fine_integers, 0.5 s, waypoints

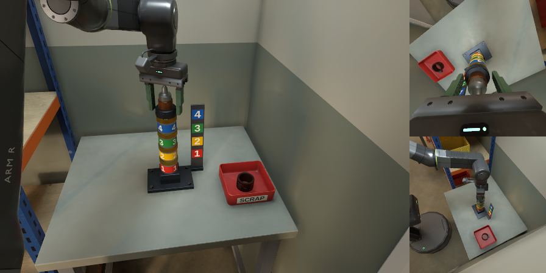R 664 -190 260, 0 1 -100, 38 92 0, 66. Base. Camera 18 -216 605, 82 -10 -56, -11 -99 3
66438,-18956,26014,-6100,-30800,-81,6642,0,0,0

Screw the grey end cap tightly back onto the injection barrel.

66446,-18975,25938,-1300,-31391,-93,1530,-18,22,2
